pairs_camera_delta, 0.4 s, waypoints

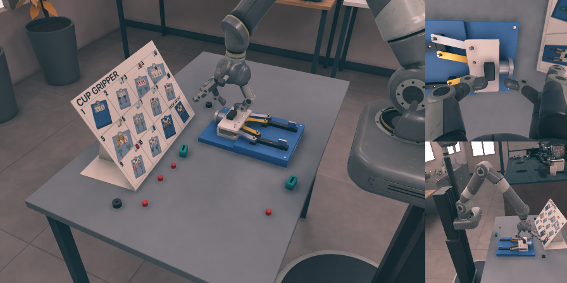R 57 -119 1224, -7 76 64, -87 -36 33, 30, tips 0 -28 158, 30 113 167, 0 25 160, -30 120 161. Base. Camera 750, 0 -79 -61

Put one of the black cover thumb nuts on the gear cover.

position x=-27 y=-31 z=+47 rotation rx=-1.2 ry=+21.8 rz=+15.7 grip=+1 thumb thumb_x=+0 thumb_y=+0 thumb_z=+0 index index_x=+0 index_y=+12 index_z=-10 middle middle_x=+0 middle_y=+0 middle_z=+0 ring ring_x=+0 ring_y=+4 ring_z=-3 | base forward=+0 left=+0 turn_left=+0.0
